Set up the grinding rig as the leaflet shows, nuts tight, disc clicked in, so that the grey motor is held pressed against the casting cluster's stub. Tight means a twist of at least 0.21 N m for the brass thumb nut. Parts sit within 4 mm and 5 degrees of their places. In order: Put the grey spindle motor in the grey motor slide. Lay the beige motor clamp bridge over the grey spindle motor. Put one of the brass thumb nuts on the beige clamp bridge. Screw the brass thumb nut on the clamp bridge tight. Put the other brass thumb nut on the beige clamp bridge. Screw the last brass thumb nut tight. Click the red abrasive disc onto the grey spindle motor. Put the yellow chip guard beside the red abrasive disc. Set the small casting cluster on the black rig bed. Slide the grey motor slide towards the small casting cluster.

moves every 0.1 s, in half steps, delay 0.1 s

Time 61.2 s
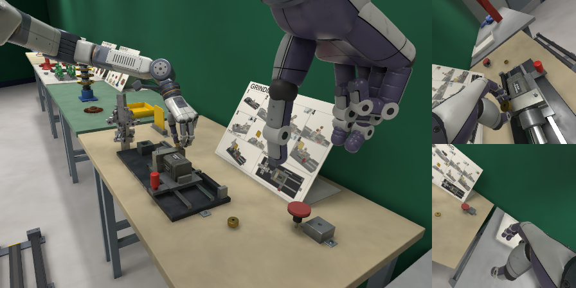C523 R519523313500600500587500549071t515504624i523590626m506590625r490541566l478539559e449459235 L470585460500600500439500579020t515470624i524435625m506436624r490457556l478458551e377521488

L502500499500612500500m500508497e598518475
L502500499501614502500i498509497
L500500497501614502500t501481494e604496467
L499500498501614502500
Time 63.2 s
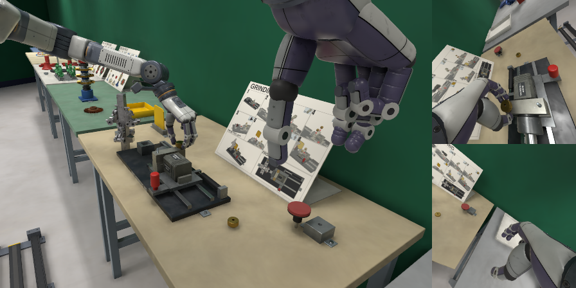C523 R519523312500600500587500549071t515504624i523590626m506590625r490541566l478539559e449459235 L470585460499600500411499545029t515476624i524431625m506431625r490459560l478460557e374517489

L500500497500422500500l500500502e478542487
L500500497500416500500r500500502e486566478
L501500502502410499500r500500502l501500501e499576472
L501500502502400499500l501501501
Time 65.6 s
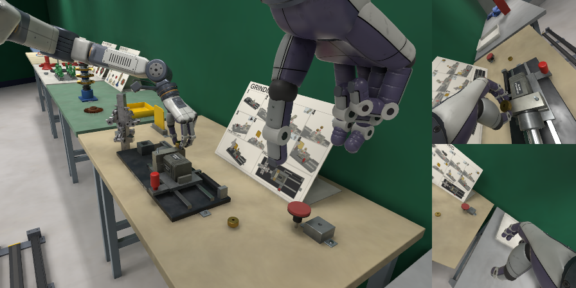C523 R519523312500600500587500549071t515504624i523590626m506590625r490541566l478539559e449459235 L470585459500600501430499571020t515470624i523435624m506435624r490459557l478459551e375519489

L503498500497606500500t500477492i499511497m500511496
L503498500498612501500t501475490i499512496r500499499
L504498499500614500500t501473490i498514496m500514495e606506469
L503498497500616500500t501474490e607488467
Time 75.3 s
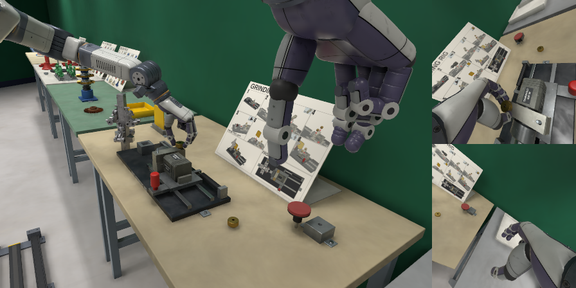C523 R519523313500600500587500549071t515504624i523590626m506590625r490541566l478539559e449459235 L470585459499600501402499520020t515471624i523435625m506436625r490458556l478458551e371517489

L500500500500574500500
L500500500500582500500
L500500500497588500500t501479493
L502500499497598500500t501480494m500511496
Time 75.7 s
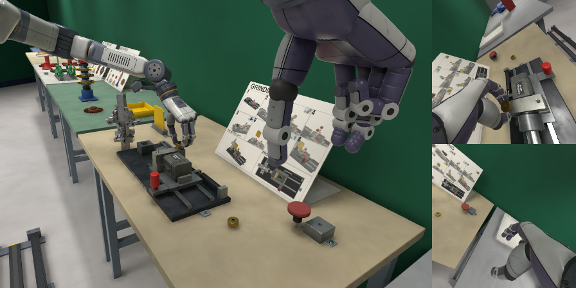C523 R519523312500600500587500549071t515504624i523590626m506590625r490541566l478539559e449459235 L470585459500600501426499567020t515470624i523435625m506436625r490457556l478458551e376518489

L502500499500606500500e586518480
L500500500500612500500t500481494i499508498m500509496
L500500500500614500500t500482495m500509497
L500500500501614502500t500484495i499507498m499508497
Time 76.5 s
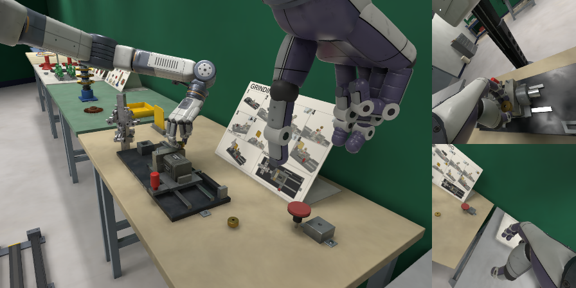C523 R519523313500600499587500549071t515504624i523590626m506590625r490541566l478539559e449459235 L470585459500600499561501579021t515472624i524436625m506436625r490457556l478458551e410523478

L500500500503470500500t500503500i500496500m500496500
L498502501503428500500i500497500
L498502501500402500500i500500499
L498500501500390500500i500501500m500499500r500501502l500501501e408498538
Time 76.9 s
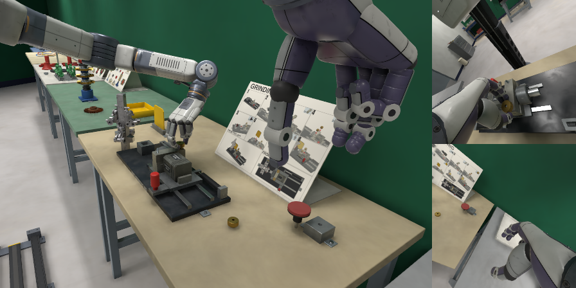C523 R520524312500600500587500549071t515504624i523590626m506590625r490541566l478539559e449459235 L471585459500600500551500586028t515475625i524431625m506432626r490457556l478458551e408523479

L498498501500386500500i500500501r500502506l501502505
L500498500500386497500i500499501r500502504l500501504
L500500500500388497500r500503504l500501503
L500498500499394498500r500502504l501502503e413470523
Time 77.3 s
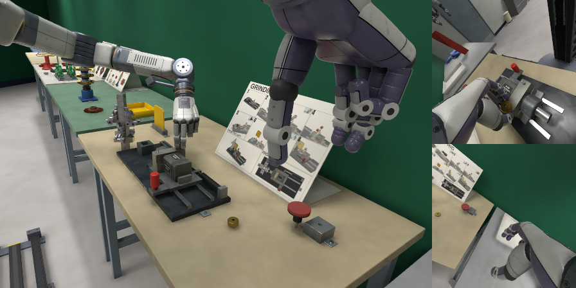C523 R519523313500600500587500549071t515504624i523590626m506590625r490541566l478539559e449459235 L470585459499600501475499597029t515475625i524431626m506431626r490459560l478460555e389522486

L500500500499404498500
L500500500500414497500l501501502
L499500498502420499500r500499502l500500501
L499498498499426498500l500499501e472496501
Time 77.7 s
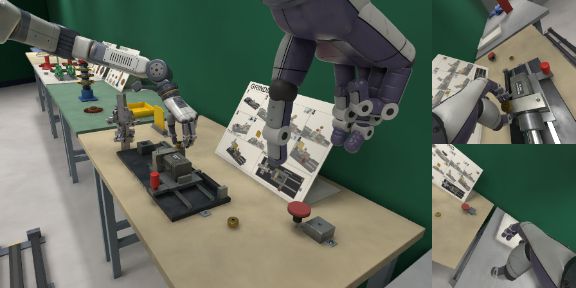C523 R519523312500600500587500549071t515504624i523590626m506590625r490541566l478539559e449459235 L470585460499600500418499558029t515475625i524431626m506431626r490461564l479462558e375517489

L500500497499426498500e476522494
L500500497500422500500l500499501e481546487
L502500499502418499500r500500501e492566478
L501500502502410499500
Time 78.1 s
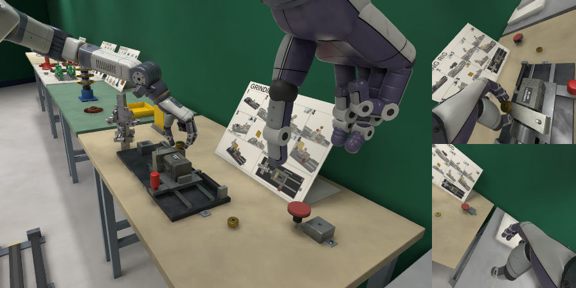C523 R519523312500600500587500549071t515504624i523590626m506590625r490541566l478539559e449459235 L470585459499600500400499508029t515475625i524431626m506431626r490460565l479461559e370520489

L501500502500396500500
L503498500501388502500
L502500499501386502500
L500502500501398502500t500496499i500503499m500502499e577562454
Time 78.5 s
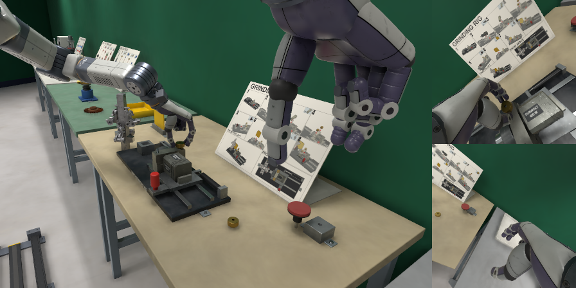C523 R519523312500600500587500549071t515504624i523590626m506590625r490541566l478539559e449459235 L470585459500600499419499441029t515475625i524431626m506431626r490460566l478461559e375535483

L500500500501420502500t501486496i499508498m500507497r500500498l501500499
Lt500495499i500503499m500503499r500500499l501500500
L500500500503510503500t502484496i499506499m499506498r500500498l500500498
L500500500501550502500t504473490i498512496m499511496r500500497l500500497
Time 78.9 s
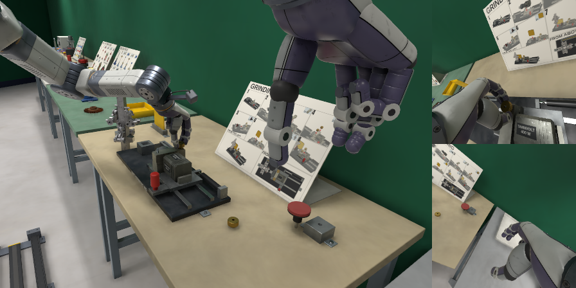C523 R520523312500600500587500549071t515504624i523590626m506590625r490541566l478539559e449459235 L470585459501600499463500407022t514472624i523435625m507434624r490460565l479461559e386544475

L498500501501572502500t505468488i498514496m499513495
L500500503500582500500t504469487i498515495m500513495r500500497l501499498e442442540
L501500502498586501500r500500497l501499498
L501500502500580500500t502470488m500512495l501499498
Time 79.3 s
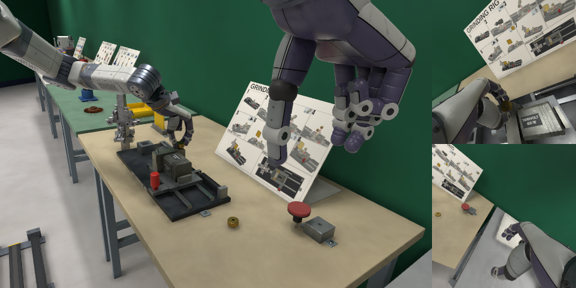C523 R519523312500600500587500549071t515504624i523590626m506590625r490541566l478539559e449459235 L470585459500600500426500433019t516471624i523436625m505436624r490460562l479460556e377537481

L501500502499570498500t501473490i499513496m500510496r500499497l500500498
L501500502499550498500t500476491i499512496m500509496l500500498
Lt500478492i499510497m500508497r500499497l500500498
L501500502500506500500t500480493i498509497m500507497l500499498
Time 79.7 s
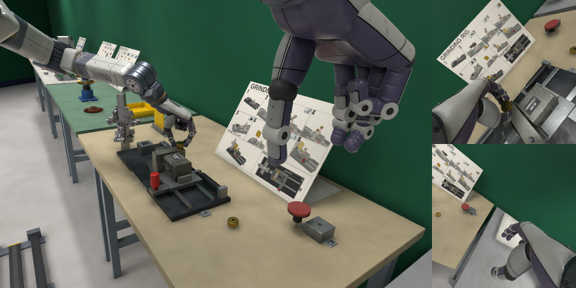C523 R519523312500600500587500549071t515504624i523590626m506590625r490541566l478539559e449459235 L470585459500600500403500475019t516471624i524436625m506436624r490459559l479460553e370527486

Lt500482494i498508498m500506498r500499498
hold
L501500502500504500500t500479493i498510497m500508497r499498499
L501500502500514500500t501470488i498514495m500512495
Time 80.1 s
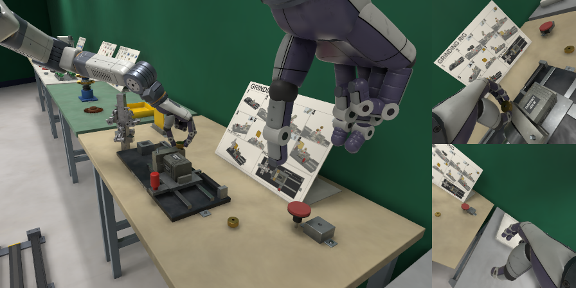C523 R519523312500600500587500549071t515504624i523590626m506590625r490541566l478539559e449459235 L470585459500600500403500477020t516471624i524436625m506436624r490458556l478459551e370527486

L503500500500528500500t501469488i498515495m500513495
L501500502500548503500t501468487i498517494m500514494
L501500502500562503500t502468487i498516495
L501502502498570501500
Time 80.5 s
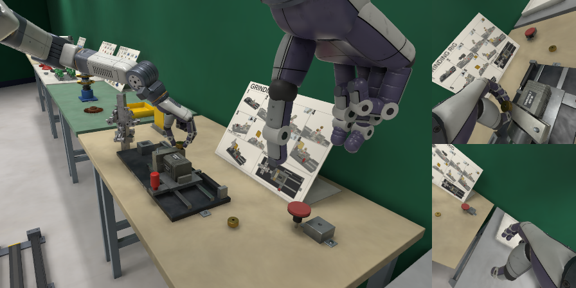C523 R519523312500600500587500549071t515504624i523590626m506590625r490541566l478539559e449459235 L470585459499600500400499502019t515470624i524436625m506436624r490457556l478459551e369524487

L501500502499572498500
L501500502499572498500
L501500502499572498500
L503500500500572500500
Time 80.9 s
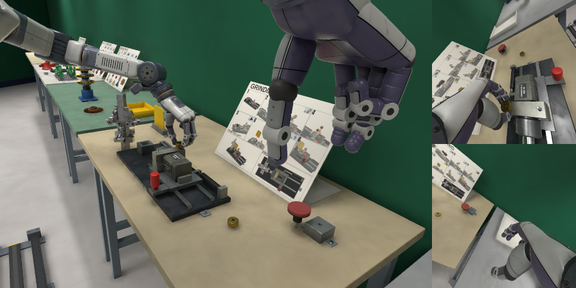C523 R519523312500600500587500549071t515504624i523590626m506590625r490541566l478539559e449459235 L470585459500600500413500550019t514470624i525437625m507436624r490457556l478459551e371521488

L503500500500572500500
L503500500498572501500
L502500499498572501500
L502500499500572500500
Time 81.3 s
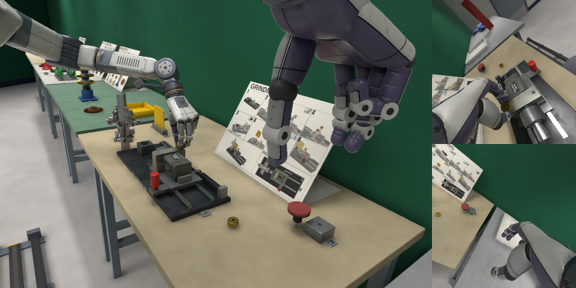C523 R519523312500600500587500549071t515504624i523590626m506590625r490541566l478539559e449459235 L470585459500600500448500585019t514471624i525437625m507436624r490457556l478459551e379525487

L502500499500572500500e565506486
L502500499500572500500
L502500499498572501500
L502500499498572501500
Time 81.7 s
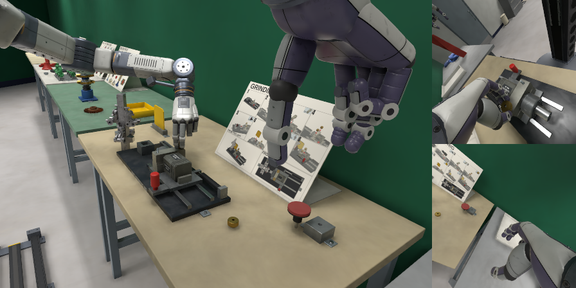C523 R519523312500600500587500549071t515504624i523590626m506590625r490541566l478539559e449459235 L470585459500600500496500600019t515471624i525437625m507436624r490457556l478459551e391527484

L502500499500572500500
L500500497500572500500
L499500498500572500500
L499500498501572502500
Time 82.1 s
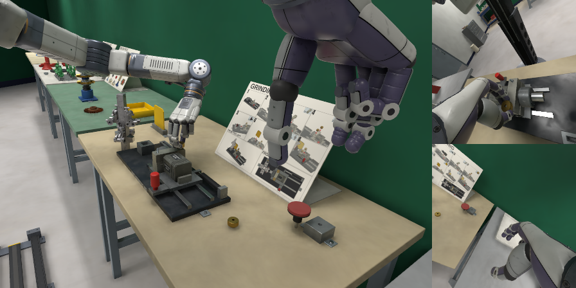C523 R519523312500600500587500549071t515504624i523590626m506590625r490541566l478539559e449459235 L471585459501600500544500590019t518471624i524436625m506437624r490457556l478459551e404528479

L499500498501568502500e546480483
L498500501500544503500i497517493m500512495
Lt495467486m500511495
L495500504
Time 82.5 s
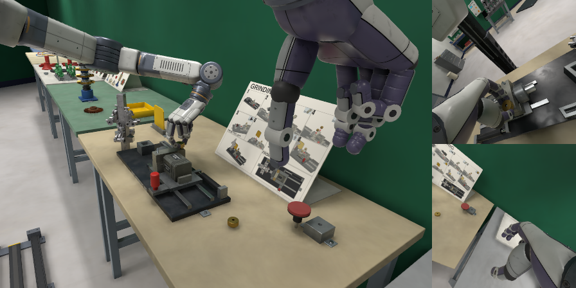C523 R520524312500600500587500549071t515504624i523590626m506590625r490541566l478539559e449459235 L471585459500600500574501567018t521470624i524435625m506438624r490457556l478459551e413525475

hold
Lt493468486
L498500501500500500500
Lt492468486
hold
L498500501
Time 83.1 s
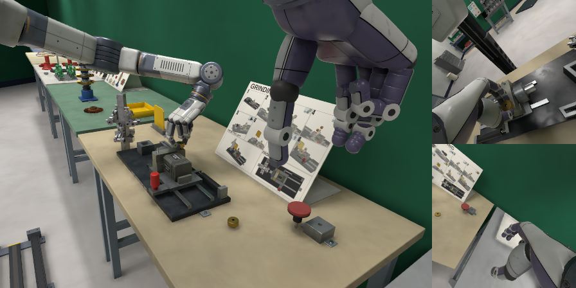C523 R519523312500600500587500549071t515504624i523590626m506590625r490541566l478539559e449459235 L471585459500600499574501567019t520470624i523435625m506438624r490457556l478459551e414525475

Lt491468486i498518494m500510496
hold
hold
hold
Lt496478492i498513496m500508497
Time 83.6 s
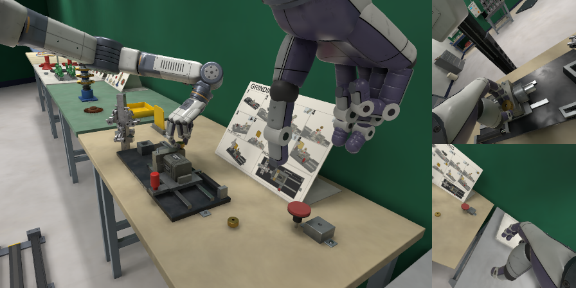C523 R519523312500600500587500549071t515504624i523590626m506590625r490541566l478539559e449459235 L471585459500600499574501567019t518470624i524435625m506438624r490457556l478459551e414525475

Lt498493498i499504499m500503499
Lt500501500i500499500m500499500
Lt500503500i500497500m500496500
L500500500t499505500i500495500m500494500
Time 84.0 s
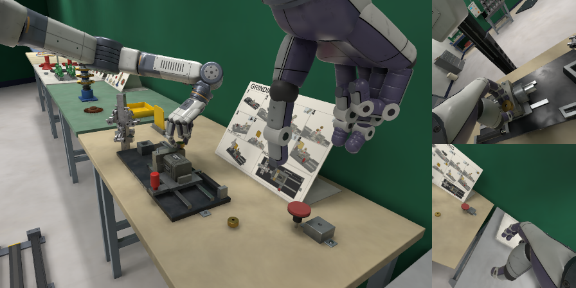C523 R519523312500600500587500549071t515504624i523590626m506590625r490541566l478539559e449459235 L471585459500600500574501567022t518473624i524434625m506436625r490457556l478459551e414525475

Lt498505500i500494500m500493500r500501502l500501504
L502500499t498504500i500498500m500496501r500502506l500501503
Lt498501500r500501504l501502506
L500500500500496500500r501503504l501501504
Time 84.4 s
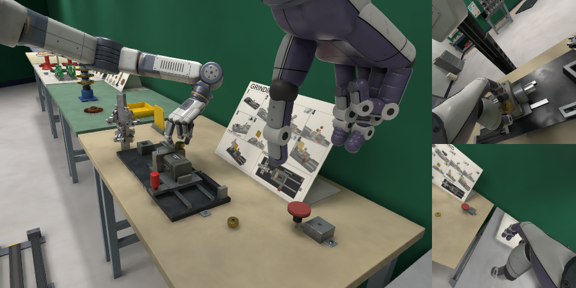C523 R519523312500600500587500549071t515504624i523590626m506590625r490541566l478539559e449459235 L471585459500600500575501567033t517478624i524429625m506430625r490459560l478460554e414525475

L498500501500484500500t499499500r501502504l501501504
L495500504502464499500r500501503
L497500503502436499500
L498500501500416500500r500499501l500500501
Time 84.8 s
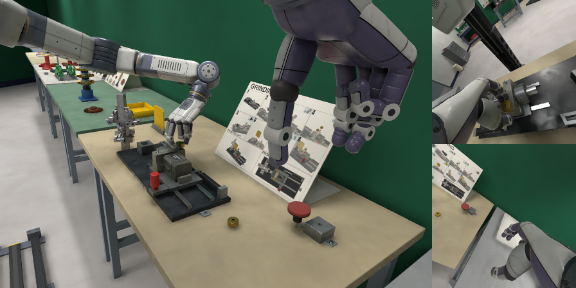C523 R519523312500600500587500549071t515504624i523590626m506590625r490541566l478539559e449459235 L471585459500600500561500579032t515477624i524430625m506430625r490461564l479461559e411526476

L498500501497420500500r500499501
L498498501499436498500r500499502e446498523
L500498500500464500500
hold
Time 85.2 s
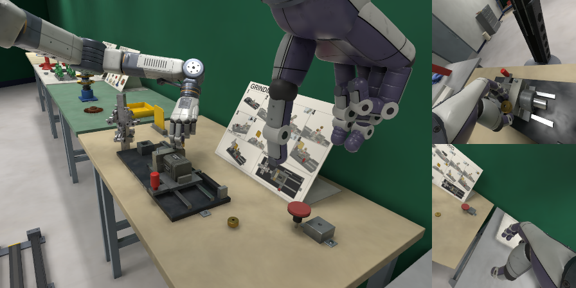C523 R519523313500600500587500549071t515504624i523590626m506590625r490541566l478539559e449459235 L470585460500600500515500599032t515477624i524430625m506430625r490460566l479461560e399527481

hold
hold
Lt500499500i500501500m500501500
L500500500500502500500t500495500i500505500m500505500
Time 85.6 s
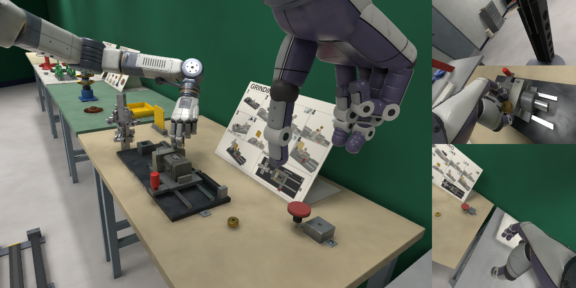C523 R519523312500600500587500549071t515504624i523590626m506590625r490541566l478539559e449459235 L470585459499600500513500599032t515477624i524430625m506430625r490460566l479461560e398526482

L502500499500504500500
Lt499496500i500505500m501505500
Lt499501500i500505500m501505500
Li499503500m500506500
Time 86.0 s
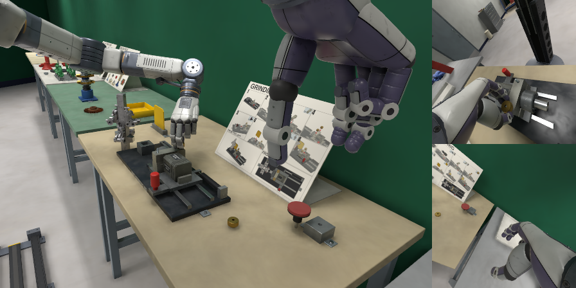C523 R519523312500600500587500549071t515504624i523590626m506590625r490541566l478539559e449459235 L470585459499600500515500599024t515474625i524435626m506435626r490460566l479461560e399526482

L500502500500502500500t501487497i499505499m499505498r500500499l500500499
L501502502500512500500t503473492i498510496m499509495r500500497l501500497
L501500502500522500500t503469489i498513495m499511494
L502500499500530500500t503476492i498511496m500510495r500500497l501499497
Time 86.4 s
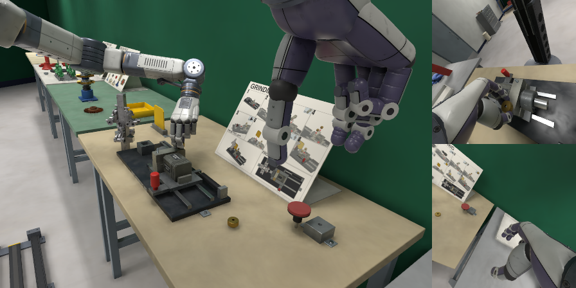C523 R519523312500600500587500549071t515504624i523590626m506590625r490541566l478539559e449459235 L471585459500600500520500598020t516471624i524436625m506437625r490460564l479461558e400527481

L500500497500532500500t502476491i498513495r500500497l501500497
L499500498500534500500t501474490i498515495m500511495r500500497l500500498
L497500500500532500500t499470487i498516494m500512494r500500497l500500498
L497500500500522500500t498469487i497517494m500513494r500500497l500500498
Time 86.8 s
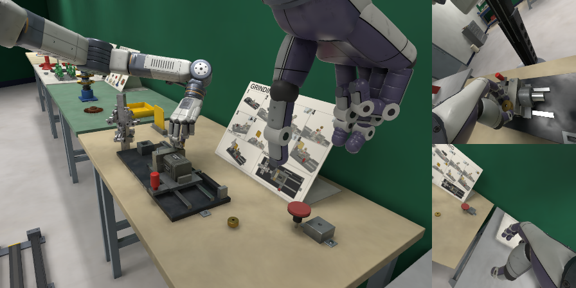C523 R520523312500600500587500549071t515504624i523590626m506590625r490541566l478539559e449459235 L471585459500600500542500591019t520471624i524436625m506438625r490460561l479461555e405527479

Ll500499498
Lt496470487r500499498l500499498
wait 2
Lt497484495i499509497m500506497
L496500501t500500501i500501500m500501500r500501501l500500501
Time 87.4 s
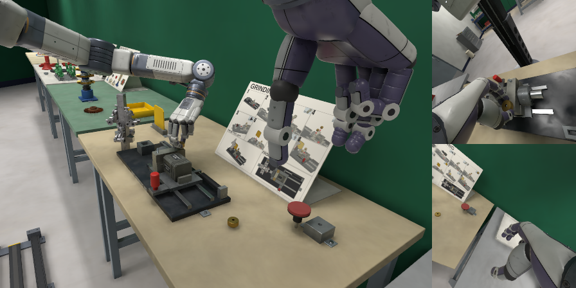C523 R520523312500600500587500549071t515504624i523590626m506590625r490541566l478539559e449459235 L471585459500600500547500588019t520471624i523435625m506438624r491459558l479460552e407527478

Lt500502500i500498500m500498500
Lt500504500i500496500m500496500
Lt498504499i500494500m500493500r500500502l500500501
Lt496504500i500497500m500493500l501502503
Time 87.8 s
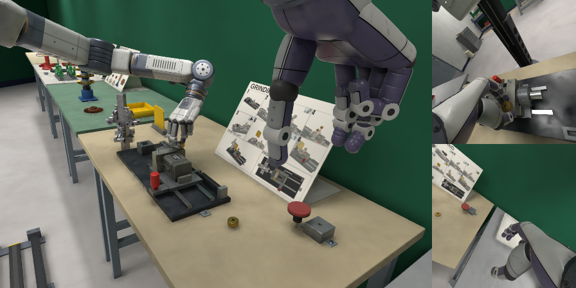C523 R519523312500600500587500549071t515504624i523590626m506590625r490541566l478539559e449459235 L470585459500600500548500588026t520475624i523432625m506435625r491460559l478460553e407527478

Lt496502500i501499500r499499504
Lt497500500m501499500r499500504l501502503
Lr500500504l500500502
L500498500500492500500t499500500r500500502l500500502
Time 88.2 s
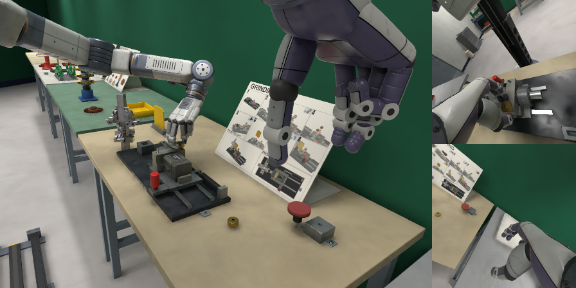C523 R519523312500600500587500549071t515504624i523590626m506590625r490541566l478539559e449459235 L470585459500600500548500588032t516477624i524430625m506429625r490460563l479462556e407527478

L500500500500476500500r500500502
L498500501500464500500r500500502l500500501
L498500501500456500500t499500500l500500501
L500500500500450500500l500499501e458496518
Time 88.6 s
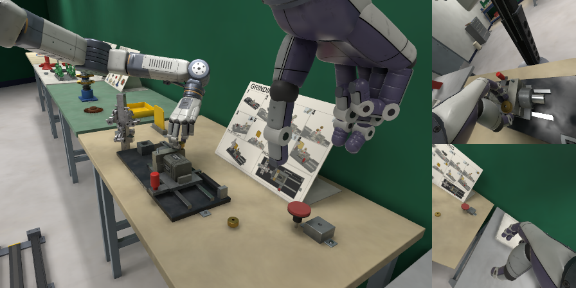C523 R519523312500600500587500549071t515504624i523590626m506590625r490541566l478539559e449459235 L470585459500600500531500595032t516477624i524430625m507430625r490460566l479462558e403527480

L500500500500446500500
L500498500499456498500l500499501
L500500500499476498500
hold
